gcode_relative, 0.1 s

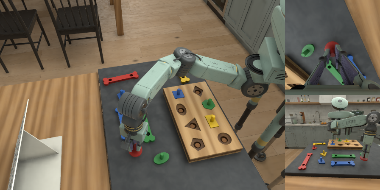R 678 408 74, 0 0 -100, 99 -16 0, 14. Base. Camera 555 788 822, 15 -64 -75, -98 -22 -1

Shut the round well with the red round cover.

G91 G1 X-20.1 Y-7.5 Z5.1 A0.0 B0.0 C0.0 S8.0
